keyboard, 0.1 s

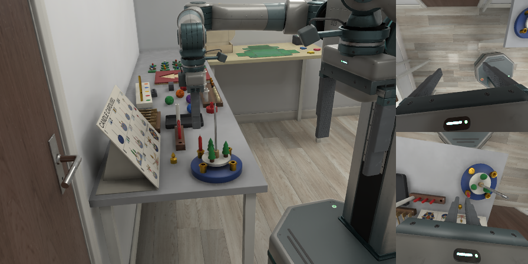R -23 408 943, 0 100 1, 7 1 -100, 19. L 243 281 517, 0 100 0, -22 0 97, 128. Base. Camera 541, -2 42 91, 100 4 0

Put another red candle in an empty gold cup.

R> a10 f1 w20 z3
